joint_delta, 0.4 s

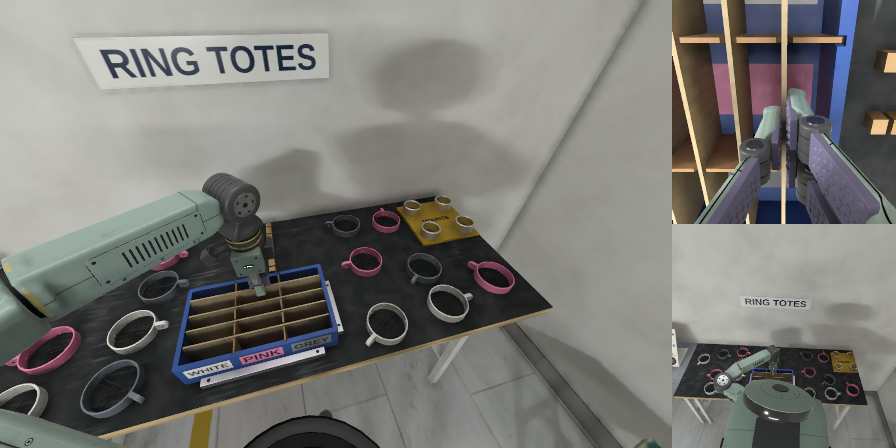R joints -74 105 84 123 74 86 -141, 617 71 68, 0 0 -100, 100 3 0, 2. Torso joints 610. Base. Head -13 40. Camera 239 -19 549, 75 -17 -64, -22 -97 0

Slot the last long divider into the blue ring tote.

R501489506503513500496498 B500500500
